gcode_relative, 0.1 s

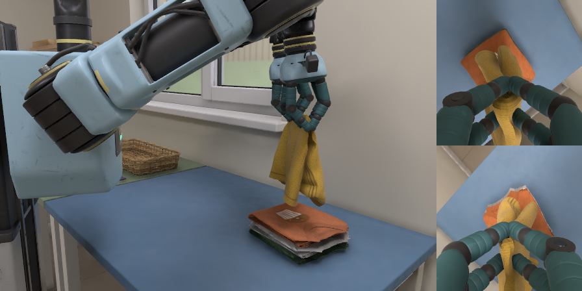R 483 -106 296, 15 -4 -99, -95 27 -15, 0, tips 18 -5 131, 19 5 132, -19 9 130, -19 -9 130. L 519 24 296, 15 -5 -99, 95 -27 16, 0, tips 19 5 131, 19 -4 132, -19 -11 130, -19 8 130. Base. Camera 123 -717 392, 27 94 -21, 96 -28 1

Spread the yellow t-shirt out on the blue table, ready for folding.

T1 G91 G1 X0.7 Y2.9 Z0.1 A0.5 B1.4 C1.8 S0.0
T2 G91 G1 X-4.5 Y4.0 Z0.3 A0.0 B0.9 C1.9 S0.0
